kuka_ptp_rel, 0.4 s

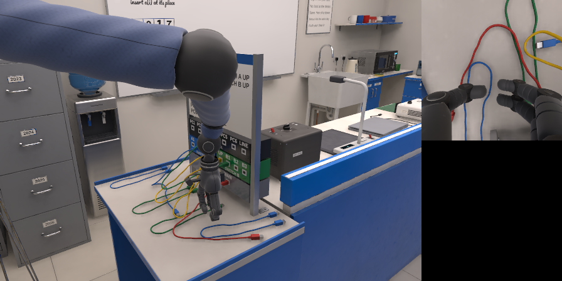R joints 78 43 -109 94 -64 -11 69, 725 -289 852, 0 0 -100, 32 95 0, 18, tips 0 -21 159, 15 19 160, -15 20 160. Torso joints 904. Base. Camera 182 -1051 1464, 55 76 -34, 80 -59 -2

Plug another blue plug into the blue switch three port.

PTP_REL {A1 -1.99, A2 -0.60, A3 -0.19, A4 -1.83, A5 2.00, A6 -1.14, A7 -1.37}
GRIP(17.9)
